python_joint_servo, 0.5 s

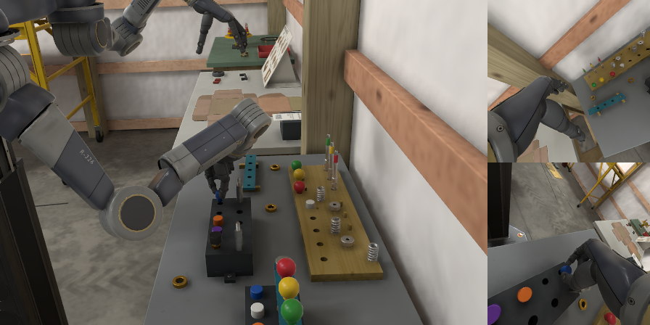R joints -2 41 -41 72 64 -98 -78, 394 64 91, 0 0 -100, -61 79 0, 5, tips 15 33 124, 16 61 125, 6 45 62, -10 43 56, -22 42 51. L joints 84 82 -50 114 82 -96 24, 403 354 370, 0 0 -100, -100 0 0, 96, tips 15 12 123, 21 -106 124, 4 -106 125, -13 -107 122, -28 -104 102. Torso joints 676. Base. Camera 482 -848 598, -2 90 -43, 100 1 -4
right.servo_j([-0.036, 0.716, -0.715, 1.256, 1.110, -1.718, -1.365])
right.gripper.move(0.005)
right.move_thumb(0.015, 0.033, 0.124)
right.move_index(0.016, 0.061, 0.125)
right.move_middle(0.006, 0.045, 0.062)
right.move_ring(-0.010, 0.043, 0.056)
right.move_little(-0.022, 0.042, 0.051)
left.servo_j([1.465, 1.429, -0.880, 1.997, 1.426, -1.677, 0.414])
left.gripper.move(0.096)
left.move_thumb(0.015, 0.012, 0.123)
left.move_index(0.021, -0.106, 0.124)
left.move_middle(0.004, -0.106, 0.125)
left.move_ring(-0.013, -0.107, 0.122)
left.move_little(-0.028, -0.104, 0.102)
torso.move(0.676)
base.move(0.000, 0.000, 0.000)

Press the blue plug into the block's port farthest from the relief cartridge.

right.servo_j([-0.032, 0.703, -0.718, 1.243, 1.102, -1.704, -1.385])
right.gripper.move(0.000)
right.move_thumb(0.020, 0.068, 0.107)
right.move_index(0.023, 0.027, 0.108)
right.move_middle(0.006, 0.045, 0.063)
right.move_little(-0.021, 0.041, 0.051)
